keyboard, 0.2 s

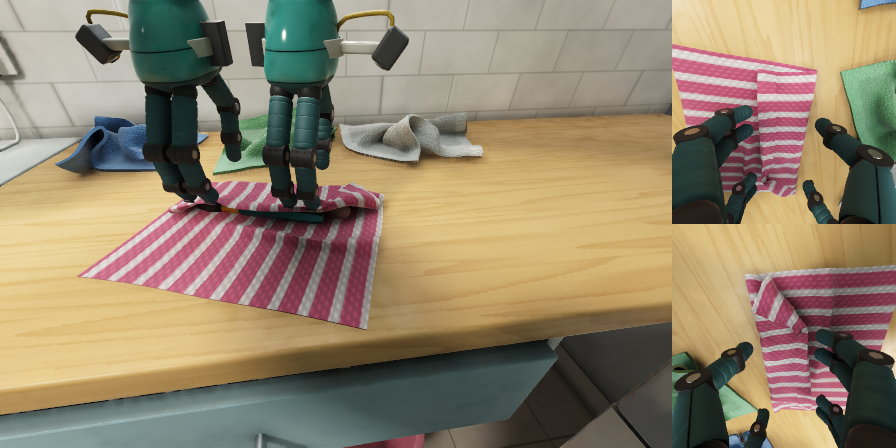R -25 131 279, 1 100 4, -20 4 -98, 69, tips 0 -44 145, 12 42 147, -12 42 146. L -131 129 293, 0 100 9, 13 -9 99, 69, tips 0 44 145, 12 -42 147, -12 -43 146. Base. Head -11 35. Camera 1059, 0 57 82, 100 0 0

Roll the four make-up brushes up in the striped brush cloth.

R> a1 f2 w2 k2 L> d1 w4 k3 e2 j1
